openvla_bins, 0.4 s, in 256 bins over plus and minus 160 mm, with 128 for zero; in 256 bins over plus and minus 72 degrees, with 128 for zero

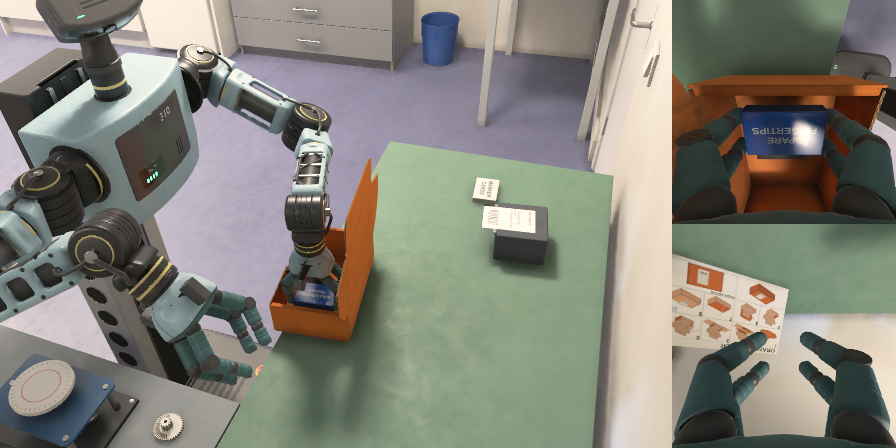R -116 168 754, 70 67 25, 36 -63 69, 34, tips 19 -25 131, 19 25 131, -19 25 131, -19 -25 131. L -40 145 1210, 7 75 66, -96 -12 23, 79, tips 19 48 131, 19 -47 131, -19 -47 131, -19 48 131. Base. Camera 1770, -7 -75 -65

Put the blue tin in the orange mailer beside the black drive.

128 128 128 128 128 128 77 128 128 128 128 128 128 128 128 128 128 128 128 130 148 146 128 128 128 146 128 128 128 128 128 128 128 128 128 128 128 128 128 128 128
